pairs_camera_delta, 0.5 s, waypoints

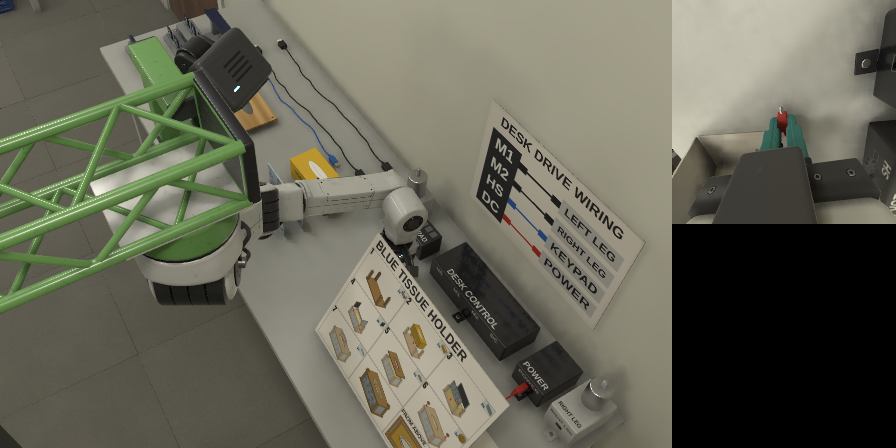R 112 125 1600, -15 67 73, 86 -27 42, 12. Base. Camera 1370, 0 -62 -79

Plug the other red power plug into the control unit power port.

position x=+92 y=+12 z=-58 rotation rx=+0.9 ry=+24.0 rz=+24.6 grip=-12 | base forward=+0 left=+0 turn_left=+0.0
